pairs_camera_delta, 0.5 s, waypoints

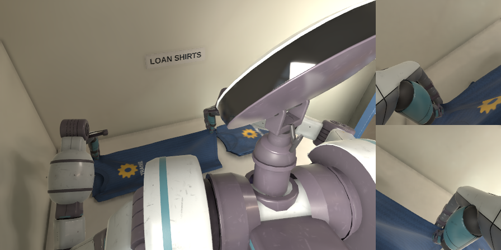R 119 24 1194, 4 84 54, -33 -50 80, 0, tips 22 50 152, 26 70 154, 5 68 153. L -420 142 1047, 4 84 54, 32 50 -80, 0, tips 20 -53 151, 25 -72 154, 5 -67 153. Base. Camera 959, -1 -79 -62

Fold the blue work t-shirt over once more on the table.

R: position x=+10 y=+3 z=-32 rotation rx=+1.4 ry=-0.1 rz=+0.6 thumb thumb_x=+5 thumb_y=+33 thumb_z=-16 index index_x=+2 index_y=-24 index_z=-10 middle middle_x=+1 middle_y=-10 middle_z=-5 | L: position x=+9 y=+2 z=-30 rotation rx=+1.4 ry=-0.3 rz=+0.4 thumb thumb_x=+6 thumb_y=-31 thumb_z=-15 index index_x=+3 index_y=+24 index_z=-11 middle middle_x=+2 middle_y=+10 middle_z=-4 | base forward=+0 left=+0 turn_left=+0.0
